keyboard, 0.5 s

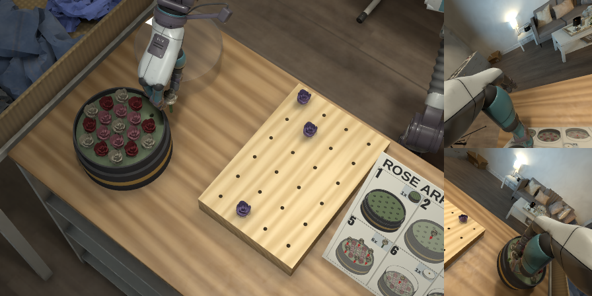R -147 1237 758, 0 100 -1, -53 -1 -85, 15, tips 22 32 153, 23 80 155, 8 56 78. L 387 1146 290, 0 100 0, 30 0 95, 119, tips 21 13 152, 30 -130 154, 6 -130 154. Camera 1441, -2 89 45, 100 3 0

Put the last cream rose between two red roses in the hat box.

R> a39 f8 w15 x15
